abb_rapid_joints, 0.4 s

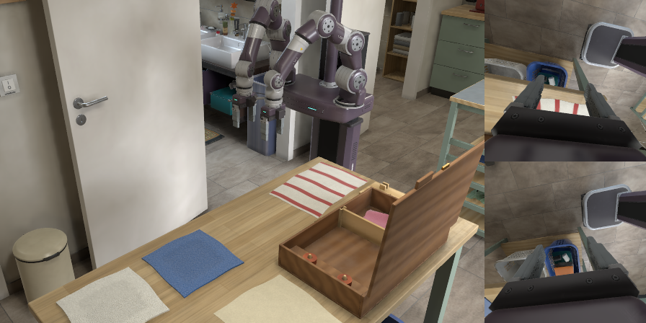R joints -17 20 18 106 0 35 -73, 411 -80 137, 1 0 -100, -100 0 -1, 81. L joints -18 11 36 94 -1 38 108, 412 80 132, 1 0 -100, -100 0 -1, 78. Torso joints 763. Base. Camera 1729 1247 953, -62 -63 -47, -71 70 0
T_ROB_R: MoveAbsJ [-17.0,20.0,18.2,106.2,-0.1,35.2,-73.1], vmax, fine, tool0;
T_ROB_R: g_MoveTo 81.0;
T_ROB_L: MoveAbsJ [-17.7,11.1,36.3,93.8,-0.8,38.2,108.5], vmax, fine, tool0;
T_ROB_L: g_MoveTo 78.3;
Set_torso [763.4];
Set_base [0.0,0.0,0.0];

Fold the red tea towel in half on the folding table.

T_ROB_R: MoveAbsJ [-16.6,20.9,18.0,105.2,0.0,35.6,-73.5], vmax, fine, tool0;
T_ROB_L: MoveAbsJ [-17.6,12.2,36.0,92.8,-0.7,38.6,108.2], vmax, fine, tool0;
Set_base [-26.2,21.1,0.0];
